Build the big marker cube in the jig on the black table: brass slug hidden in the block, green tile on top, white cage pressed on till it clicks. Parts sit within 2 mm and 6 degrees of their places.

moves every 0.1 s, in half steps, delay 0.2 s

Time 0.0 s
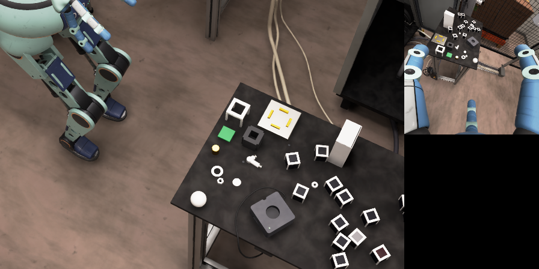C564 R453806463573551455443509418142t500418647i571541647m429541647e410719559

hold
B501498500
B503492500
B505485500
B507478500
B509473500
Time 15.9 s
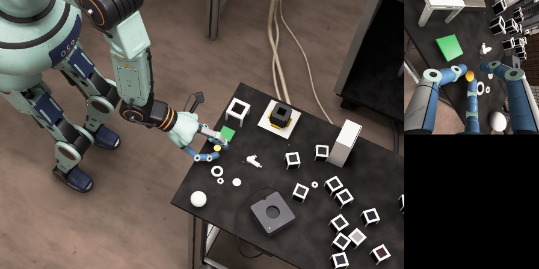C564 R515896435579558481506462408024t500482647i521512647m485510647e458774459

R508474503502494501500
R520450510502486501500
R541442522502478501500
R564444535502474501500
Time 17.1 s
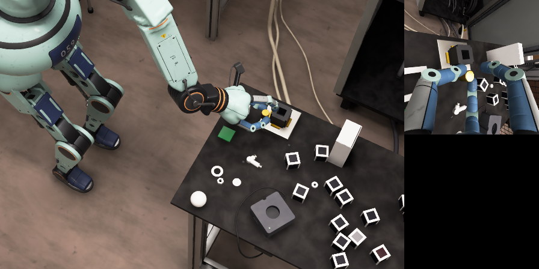C564 R548879453578560515543465417024t500482646i521512647m485510647e463767471

R514510508501494498500
R503504502
hold
R500500500500500500500
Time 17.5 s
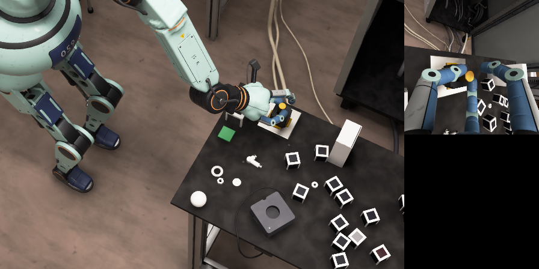C564 R557881459576560523551466421024t500482646i521512647m485510647e467773472

R500500500
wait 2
R501502498
R503506500
R502510501
R500510500
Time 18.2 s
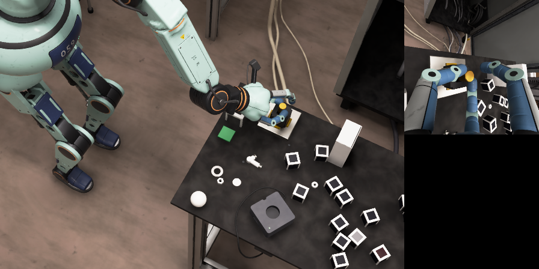C564 R557882458577560523551466421024t500482646i521512647m485510647e467773472

R500510500
R500510500
R500506500
hold
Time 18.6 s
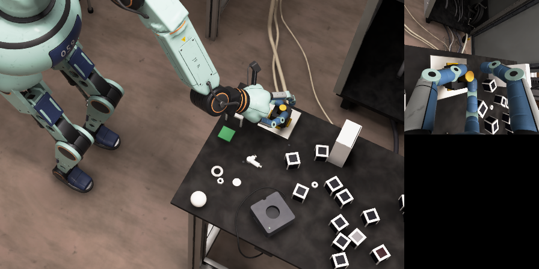C564 R557884458577560523551466421024t500482646i521512647m485510647e468775471

hold
Rt500500501m500499500
R500498500t500501500m501500500
Rt500498500i502501500m498501500
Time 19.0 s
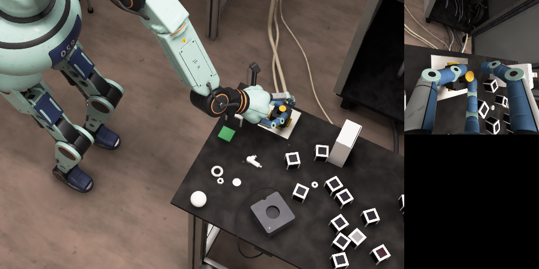C564 R557885458577560523551466421024t500482646i521512647m485510647e468775471

R500496500t500497499i504502500m497502499
R500494500t500488499i509505500m488506499
R498492499497498500500t500488500i506503500m488506500
R491484495498492499500i503502500m491504500
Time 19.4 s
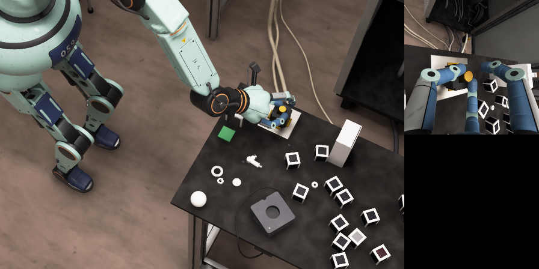C564 R557884458577560523551466421028t500480646i522513647m484511647e468775471

R482476491500482500500t500497501
R462480480501472498500
R447488471500466497500
R438500469500464497500
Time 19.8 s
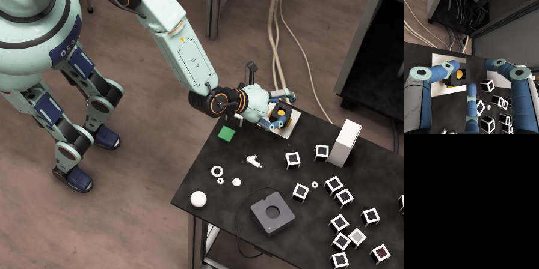C564 R555881458575560528556465425047t500468646i528516647m473516646e466773470

R436508468500464497500
R436514468501464498500
R436516468501462498500
R437522471501462498500
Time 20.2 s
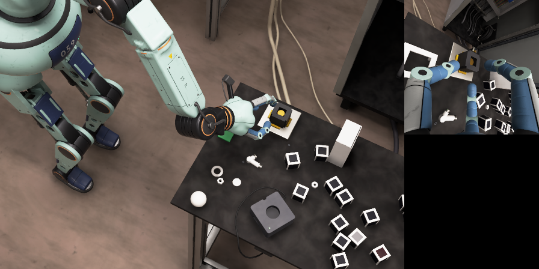C564 R542880452567558546572463442047t500469647i528516647m473516646e461776461

R439524470501462498500
R444528474501464498500
R447532476501466498500
R461530485501472498500
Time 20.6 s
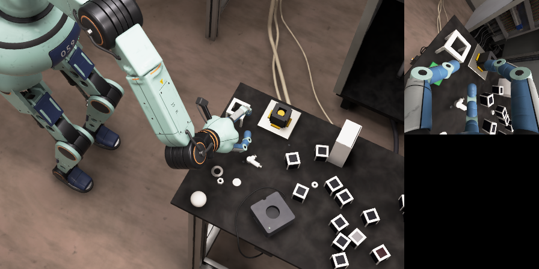C564 R528884446553557563585461464047t500469647i528516647m473516646e457785453

R476526491501480498500
R490516497500490500500
hold
hold
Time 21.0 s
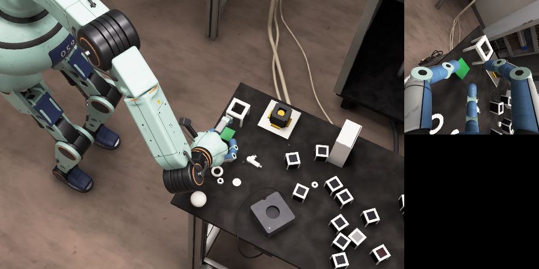C564 R519890443539556573590460482047t500469647i528516647m473516646e455797448

hold
hold
R510516513
R519530525501498498500
R517530526
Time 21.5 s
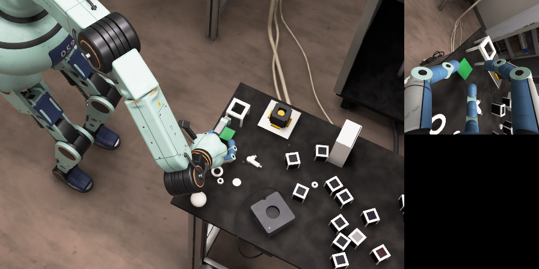C564 R519891443538556574590461484047t500469647i528516647m473516646e455798448

R511522521
R504510511
hold
hold
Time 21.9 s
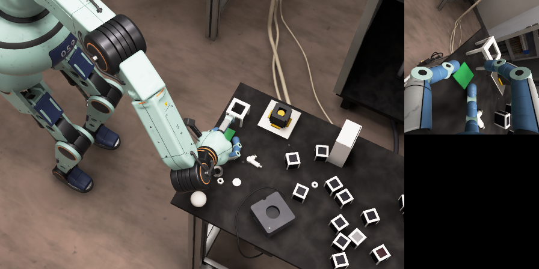C564 R522896448537555575590460484047t500469647i528516647m473516646e458802449

Rt500505500m504497500
hold
Rm504497500
Rm504497500
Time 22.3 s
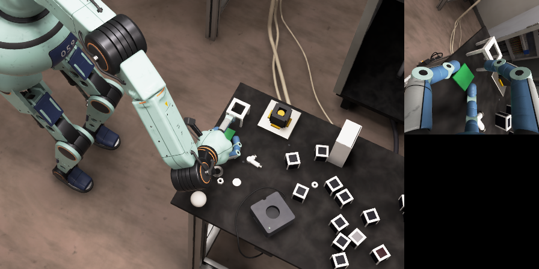C564 R522897448537555574590460484045t500471647i528516647m474515646e458802449

Rt500503499m505496500
Rt500505498m507495499
Rt500506497m508494498
Rt500507497m508493497
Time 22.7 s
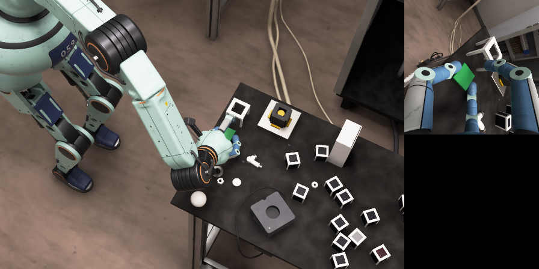C564 R522897448537555574590460484043t500472647i528516647m476515648e458802449

Rt500507497m506491496
hold
hold
R506480502500504500500
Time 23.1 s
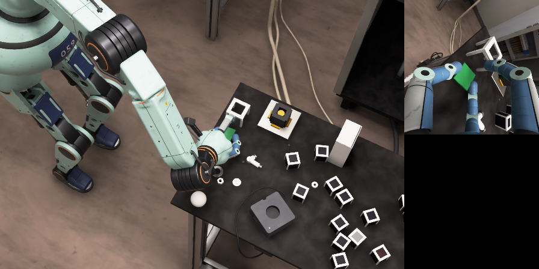C564 R522897448537555574590460484041t500473646i528516647m478515647e458802449

R510460503500510500500
R512458504500520500500
R513466505500530500500
R518472506500536500500
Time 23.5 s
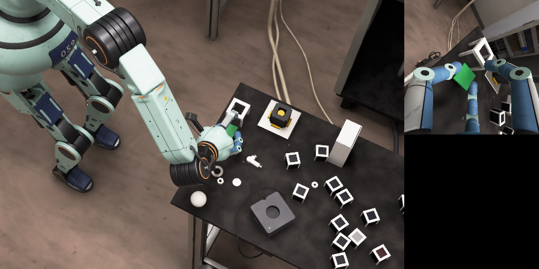C564 R524891449542555572589460479041t500473646i528516647m478515647e458797450

R519474508502536501500
R520476510502534501500
R523478510500536500500
R525480510500536500500
